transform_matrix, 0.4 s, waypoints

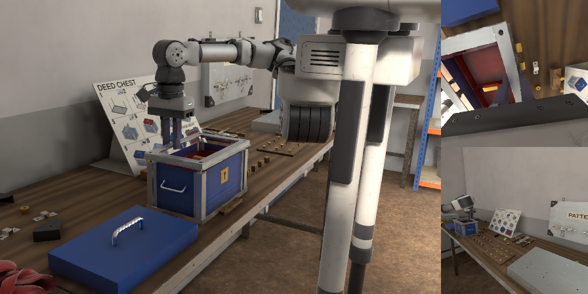R 578 28 149, -1 0 -100, 100 0 -1, 21. Base. Camera -33 864 445, 47 -84 -28, -87 -49 2
matrix: -0.005 1.000 -0.013 0.578 1.000 0.005 0.001 0.028 0.001 -0.013 -1.000 0.149; gripper: 0.021
base: 0.000 0.000 0.000

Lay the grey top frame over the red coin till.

matrix: -0.006 1.000 -0.018 0.578 1.000 0.006 -0.001 0.028 -0.001 -0.018 -1.000 0.140; gripper: 0.000
